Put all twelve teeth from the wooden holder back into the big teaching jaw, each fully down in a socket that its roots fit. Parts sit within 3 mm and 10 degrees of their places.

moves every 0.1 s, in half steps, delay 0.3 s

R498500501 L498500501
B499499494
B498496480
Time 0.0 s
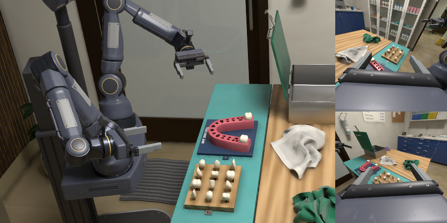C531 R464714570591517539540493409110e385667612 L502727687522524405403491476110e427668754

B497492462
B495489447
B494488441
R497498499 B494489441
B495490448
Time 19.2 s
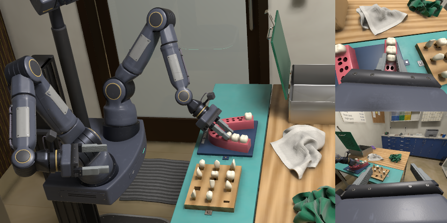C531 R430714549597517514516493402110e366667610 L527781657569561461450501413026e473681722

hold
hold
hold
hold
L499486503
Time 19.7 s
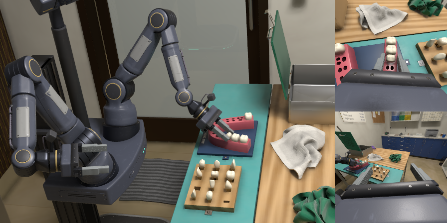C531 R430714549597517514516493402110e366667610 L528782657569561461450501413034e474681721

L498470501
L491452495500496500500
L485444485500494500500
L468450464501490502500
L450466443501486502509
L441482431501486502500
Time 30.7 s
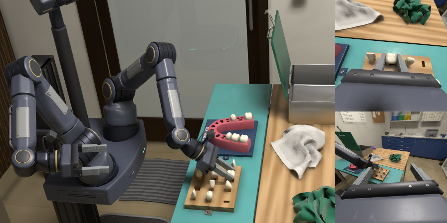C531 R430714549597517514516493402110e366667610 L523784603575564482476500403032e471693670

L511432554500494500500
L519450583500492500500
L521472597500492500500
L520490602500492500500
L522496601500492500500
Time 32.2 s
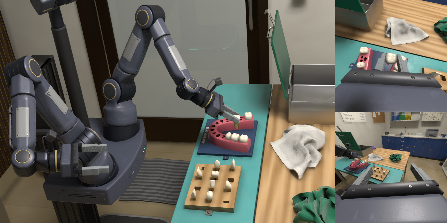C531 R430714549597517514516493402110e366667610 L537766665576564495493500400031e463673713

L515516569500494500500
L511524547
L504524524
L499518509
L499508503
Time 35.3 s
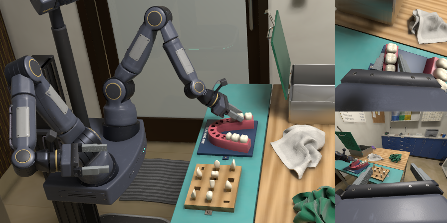C531 R431714549597517514516493402110e366667610 L543781689576565500499500400039e469678724

L469480450501532502497
L464488443501536502500
L465492441498538501500
L462498440498538501500
L463498442501536502500
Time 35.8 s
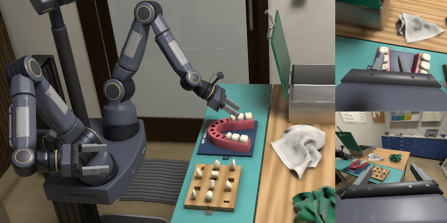C531 R430714550597517514516493402110e366667610 L538772682574566487482501402039e461673726

L462498440501538502500
L463498442501538502500
L464500443500536500500
L465498441500536500500
L462500440501538502500
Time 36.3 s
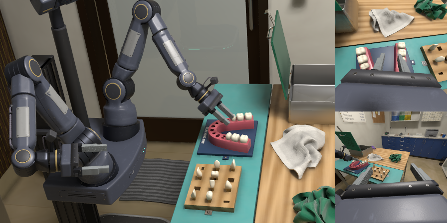C531 R430714549597517514516493402110e366667610 L529771666565566463450501414036e459673729

L463498442501538502500
L463498442500538500500
L463500442500536500500
L463498442501536502500
L463498442501538502500
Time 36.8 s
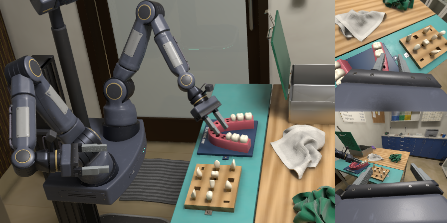C531 R430714549597517514516493402110e366667610 L519771650548568444423501436036e463675730

L463498442500538500500
L462500440500538500500
L462498440501536502500
L463498442501536502500e532522478
L462502444500536500500e537528479
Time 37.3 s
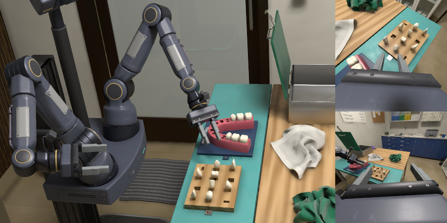C531 R430714549597517514516493402110e366667610 L510771634525568432406501466036e470679727

L462506444500536500500
L464508443500536500500
L465514445500536500500
L473528459500532500500
L481542475500524500500
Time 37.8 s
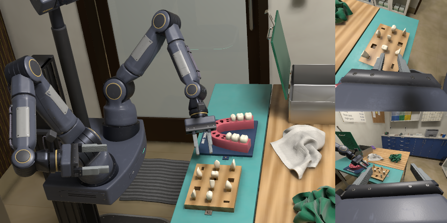C531 R430714549597517514516493402110e366667610 L500771618501569428400500499036e478685720

L492546490500512500500
L497542499
L499530503
L499516503
hold
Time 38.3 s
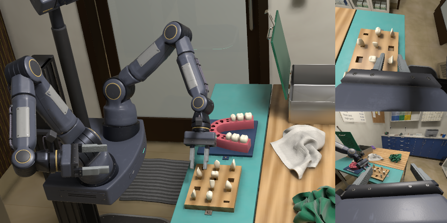C531 R431714549597517514516493401110e366667610 L494780608483569430403500524036e487695711

hold
hold
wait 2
L498500501500500500479
hold
hold
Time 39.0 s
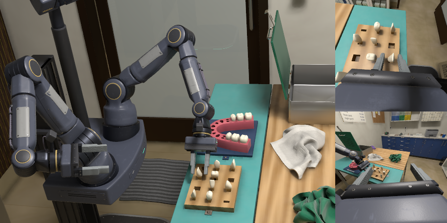C531 R431714549597517514516493402110e366667610 L494785608483569430403500524036e490698711

hold
hold
hold
hold
hold
L499490503500500500496
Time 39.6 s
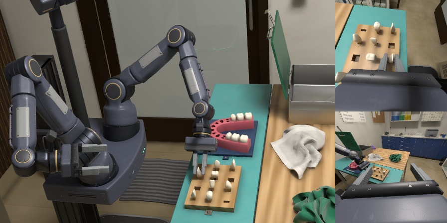C531 R431714549597517514516493402110e366667610 L494785608483569430403500524019e490698710

L499476503
L499456503
L500436504
L504428524500496500500
L511432554500492500500
L519450583498490501500
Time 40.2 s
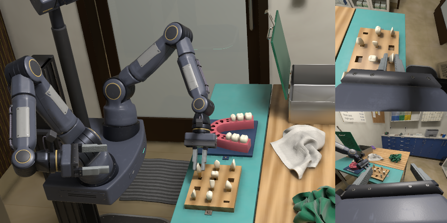C531 R431714549597517514516493402110e366667610 L494779608483570430403500524019e487695711

L524474596500490500500e469482582
L527490602500490500500e470490579
L527496602500490500500
L525498604500490500500
L527500602500492500500
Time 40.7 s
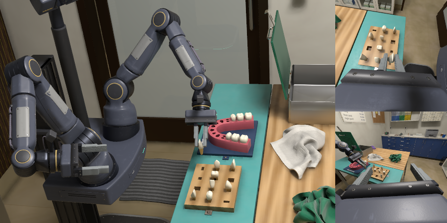C531 R430714549597517514516493402110e366667610 L499766626489570429401500516019e477685726

L525500604500492500500
L525502602500490500500
L524506596500490500500
L524510590500490500500
L518518570e486508529
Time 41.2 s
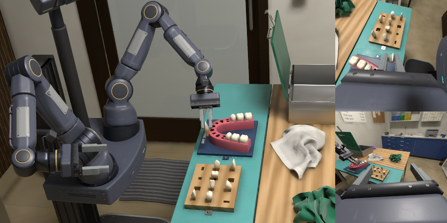C531 R430714550597517514516493402110e366667610 L506766654495569428400500507019e466682743

L513526547500496500500e501514523
L506526526e507514512
L502518510e507510506
L499510503502500499500e505506502
hold
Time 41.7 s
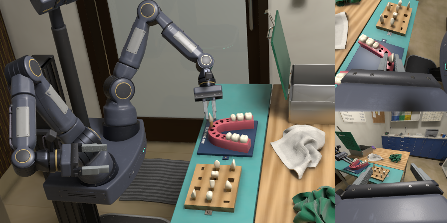C531 R430714550597517514516493402110e366667610 L511770673500569428400500500019e460683752

hold
hold
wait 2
L499504498
L499510498497498499500
L499516498
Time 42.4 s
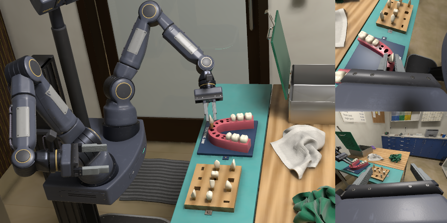C531 R430714550597517514516493402110e366667610 L511772673500569428400500500019e461684753

L498520501
L498524501
L498524501
L498522501
L498520501
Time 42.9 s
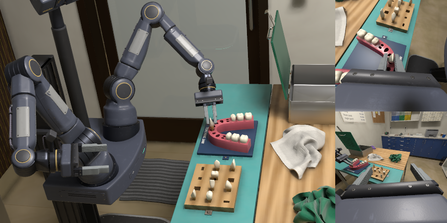C531 R430714550597517514516493402110e366667610 L511776673501569427400501500019e463686754

L498514501
L500508500500500500510
L500502500500500500508
hold
hold
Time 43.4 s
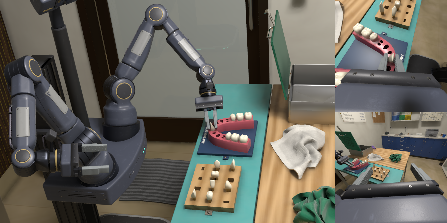C531 R430714550597517514516493402110e366667610 L511782673501569427400501500019e467690755

hold
hold
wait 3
L498484501
L499468498
L503454481500502500500
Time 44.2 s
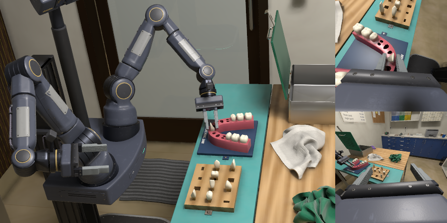C531 R430714550597517514516493402110e366667610 L511782673501569427400501500027e467690755

L507450458500506500500
L516462429500510500500
L521478403498512501509
L522492391498512501500
L524498391497512499500
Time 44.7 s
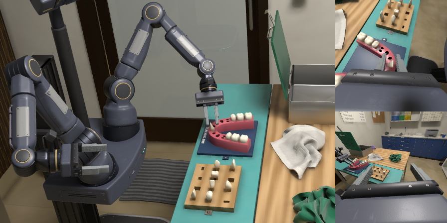C531 R430714550597517514516493402110e366667610 L512773669499569427400501501027e465686751

L524498391497512499500e564534435
L525500392498512501500e559538428
L523504393498512501500e554540420
L522512396497512499500e548544417
L518528417499510498500e541546431
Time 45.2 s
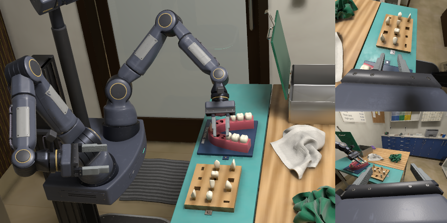C531 R431714549597517514516493401110e366667610 L519771640490568427401500513036e481692735

L511546443500508500500
L506550472
L501546493
L501530502
L499516503
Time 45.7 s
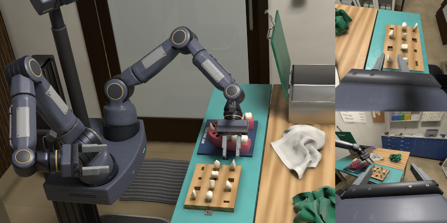C531 R431714549597517514516493401110e366667610 L524777616482567428403499524036e493704716

L500506504
L499502503
hold
hold
hold
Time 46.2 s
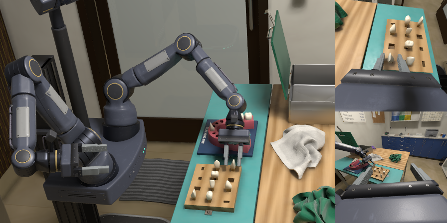C531 R430714549597517514516493402110e366667610 L524785615482567428403500524036e496709714

hold
L499498503499500498480
hold
hold
hold
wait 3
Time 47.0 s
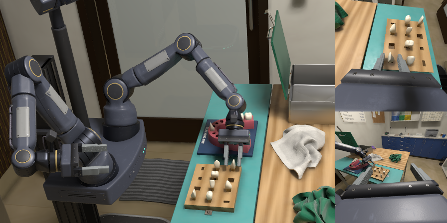C531 R430714549597517514516493402110e366667610 L525785615482567428403500524036e496709715

Le495490487
L498498501500500500496e489480474
Le487474469
L500500500500500500500e486476467
Le486478467
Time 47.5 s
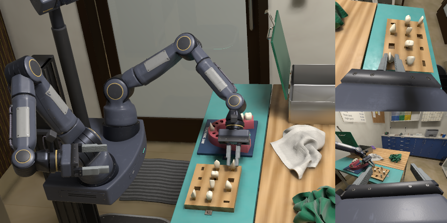C531 R431714549597517514516493402110e366667610 L525785615482567428403500524019e496708714

L499490503e486478476
L499474503e485478489
L498458501500496500500e482474499
L498450501500492500500
L497450503500482500500
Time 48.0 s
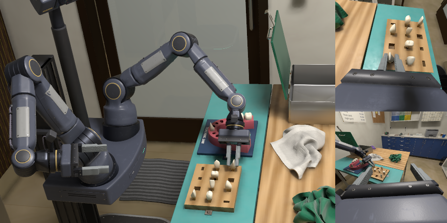C531 R430714549597517514516493402110e366667610 L525784615482567428403500524019e492701706

L499458507500470500500
L498462512500464500500
L497466514500462500500
L496472521500462500500
L495476526500462500500
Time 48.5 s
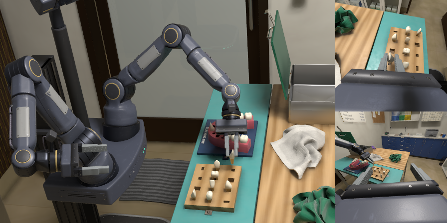C531 R430714549597517514516493402110e366667610 L525773615492567426401500511019e485692708

L495480530500462500500
L493482531500462500500
L494486533499462498500
L494488533499462498500
L495492536500462500500
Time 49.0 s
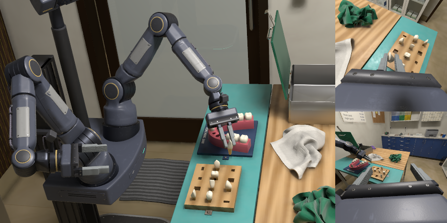C531 R431714549597517514516493402110e366667610 L524766621518567428403500476019e474680712

L495494535500462500500
L493496535500462500500
L493498535502462499500
L495498535502462499500
L493498535500462500500
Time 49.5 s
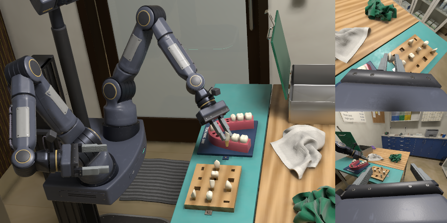C531 R430714549597517514516493402110e366667610 L523763630543566439418500443019e463673713

L494500537500462500500e457484468
L494500537500462500500
L495500535500462500500
L494500537500462500500
L494500537500462500500
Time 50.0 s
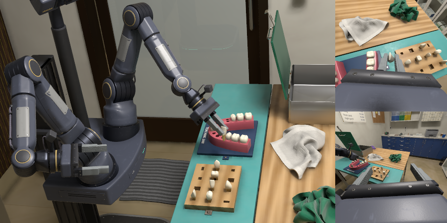C531 R430714549597517514516493402110e366667610 L521763639561567457443500418019e451667706

L495500536500462500500
L494500537500462500500
L493500535502462499500
L493500535501462502500
L495498535500462500500
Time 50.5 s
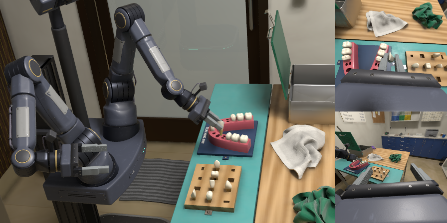C531 R430714549597517514516493402110e366667610 L520763648572567481475500403019e445666701

L495498535500462500500
L493500535500462500500
L493500535500462500500
L494500537500462500500e498504475
L494500537500462500500
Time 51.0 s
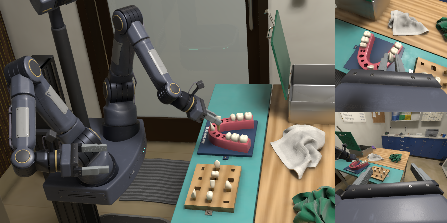C531 R430714549597517514516493402110e366667610 L518763658574567508510500401019e444666696

L494500537500462500500
L494500537502462499500
L494502537500462500500
L493504535500462500500
L493504535500462500500
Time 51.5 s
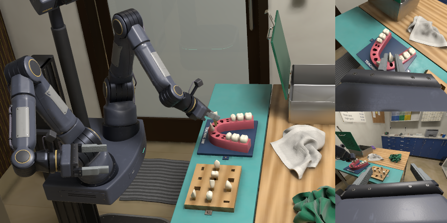C531 R430714549597517514516493401110e366667610 L516763667567567533544500410019e444668690

L493508535500462500500
L495510535500462500500
L494512533500464500500
L494516528500466500500
L496520521500476500500
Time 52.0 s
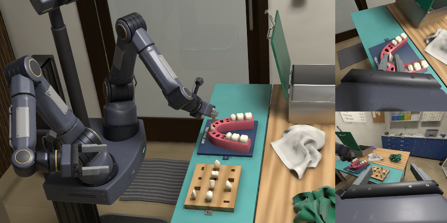C531 R430714549597517514516493401110e366667610 L515765676551567554573500431019e447670685

L497524514500484500500
L497524510
L498516505
L497510503
L499504503
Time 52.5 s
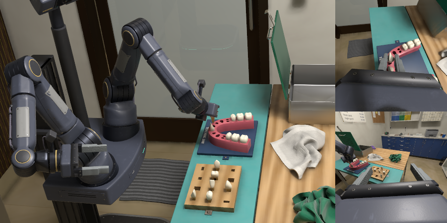C531 R430714549597517514516493401110e366667610 L514770682535567566588500453019e453675680

hold
hold
hold
L500506500502498499500
L500516500
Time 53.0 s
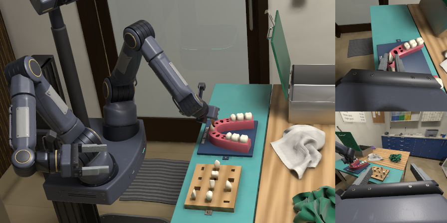C531 R430714549597517514516493402110e366667610 L514772683535567566588500453019e453676679

L498526501
L499530503
L499528503
L499524503500500500500
L499518503
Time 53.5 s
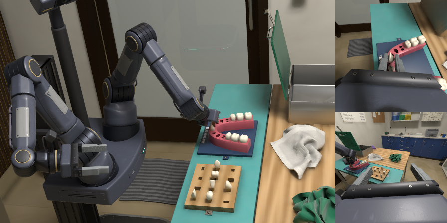C531 R430714549597517514516493402110e366667610 L514776682534566567589501454019e455677677

L499510503500500500510
L498504501500500500508
hold
hold
hold
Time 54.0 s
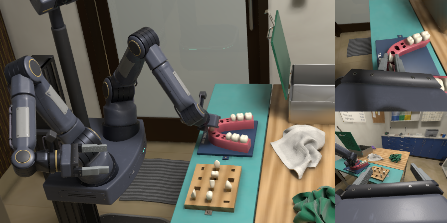C531 R430714549597517514516493402110e366667610 L514781683534566567589501454019e457680673

hold
hold
hold
hold
hold
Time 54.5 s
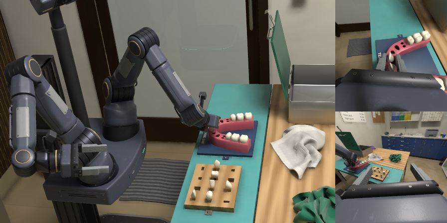C531 R430714549597517514516493402110e366667610 L514782682534566567589501454027e457681673

hold
hold
hold
Re513496499
Re533490497
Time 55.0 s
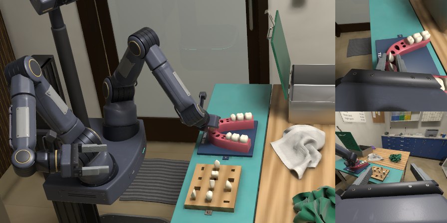C531 R430714549597517514516493402110e366667610 L514782682534566567589501454027e457681673

Re545486494
Re545488493
Re540490492
Re538492493
Re536492492
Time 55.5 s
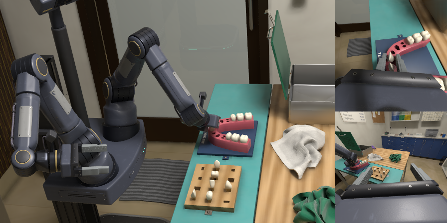C531 R430714549597517514516493401110e371665609 L514782682534566567589501454027e457681673

Re534494493
Re532496493
Re529498492
Re527496493
R499498503e525496492
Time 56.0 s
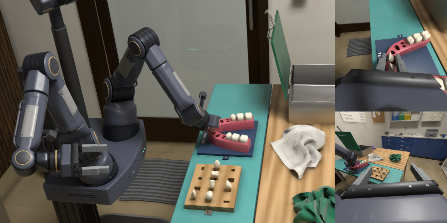C531 R430714549597517514516493401110e381663607 L514782682534566567589501454027e457681673

Re525498492
Re525500492
Re523500493
R499498503500500500460e523500493 L499498503
R504502505499500503460e518500501 L499490503
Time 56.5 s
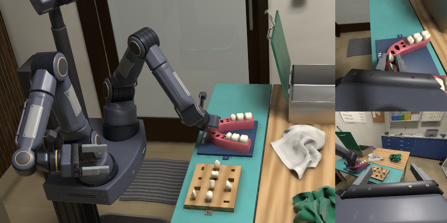C531 R431714549597517514516493401110e389662606 L514782682534566567589501454027e457681673

R510508509499502507460e506498515 L499476503
R521516513497504514500 L500456506
R534524519498506520460 L504438516
R546532522498510527460 L514432535
R554538527498512533473 L525436561
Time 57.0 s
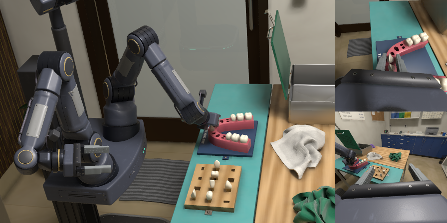C531 R432715550597521513515493401092e393662606 L514778683534566567589501454027e456680675

R562542529497512536500 L532444582
R566546529497512536500 L535450591e490476560
R567550531499512535500e521508556 L535456591501500497500e492482553
R570554529500512532500e522508547 L536460589
R574556532501514530500e521508535 L538462593
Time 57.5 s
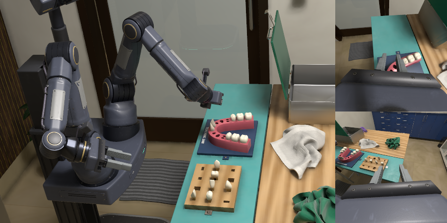C531 R447725556588547504508494400044e396661621 L520762697534566567589501454027e453671689

R574556532502514525500e520506522 L537464591502500499500
R576558533501514519500e523502508 L538464593
R576560533502512514500e525500492 L538466593
R576560533504512509500e525498477 L538466593
R576562532503512503500e525498460 L536468593
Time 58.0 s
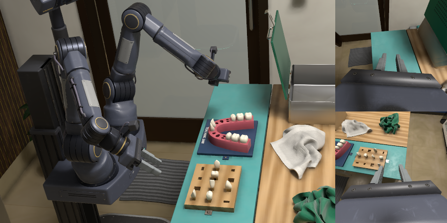C531 R467741564572569495497496400044e401663632 L530752721534565568589501454027e451668704

R575562530503512497500e530496447 L538468593501500497500
R572560529501512493500e543500446 L536470589
R566560529503512490500e574514480 L533474581
R556558525502510488500e606532532 L525480566
R550556521499510487500e622552565 L519482553
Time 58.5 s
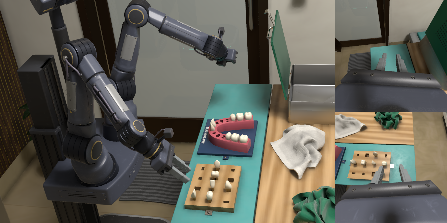C531 R488758573568573489487498401044e408663625 L541743746535565568589500454027e452668714

R540562514499510487500e627574578 L515484541
R527568508499508487500 L512488530
R512564504 L505494517
R502548499e570570538 L500496504
R497528499e549562540
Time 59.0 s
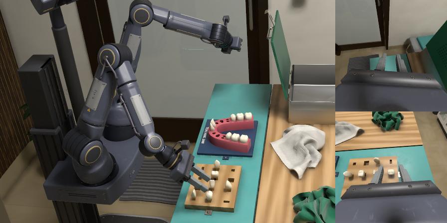C531 R502775579573566482477500403044e435673633 L547739762535565568589500454027e455669719

R498516501e531544533
Re515524515
R499500498
hold
hold
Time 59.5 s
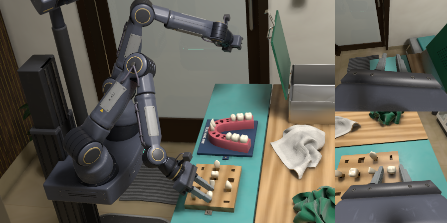C531 R503785579574565482476500403044e453691644 L548739763535565568589500454027e455669720

hold
hold
hold
R496498500 L497498497
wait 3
R499498498
R498498496499502498479
